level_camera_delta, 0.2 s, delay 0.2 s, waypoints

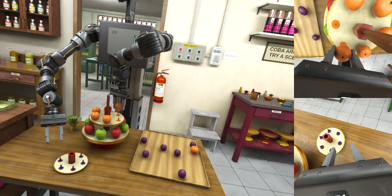R -389 482 722, 33 74 -58, -87 0 -49, 47. L -122 363 947, 1 100 0, -94 1 35, 46. Base. Camera 578, 4 29 96, 99 -13 0

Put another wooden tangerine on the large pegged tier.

R501500500500500500500 L499503500500501500490 B501500500
